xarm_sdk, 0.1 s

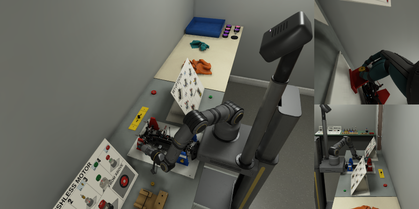R 498 218 48, 62 -47 -62, 71 0 71, 4, tips 12 28 104, 18 52 105, 6 37 54. Base. Camera 74 822 1066, 32 -66 -68, -92 -39 -6
arm.set_servo_cartesian([497.5, 218.2, 48.5, 131.4, 19.5, 69.3])
arm.set_gripper_position(42)
arm.move_thumb(12.3, 27.9, 103.8)
arm.move_index(18.0, 52.3, 105.2)
arm.move_middle(5.7, 36.6, 53.7)
base.move(0.0, 0.0, 0.0)

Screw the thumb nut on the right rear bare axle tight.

arm.set_servo_cartesian([500.2, 218.9, 47.8, 134.7, 21.0, 70.5])
arm.set_gripper_position(0)
arm.move_thumb(15.3, 38.9, 100.8)
arm.move_index(16.0, 40.3, 101.2)
arm.move_middle(5.6, 36.5, 54.1)
base.move(0.2, -0.1, 0.0)
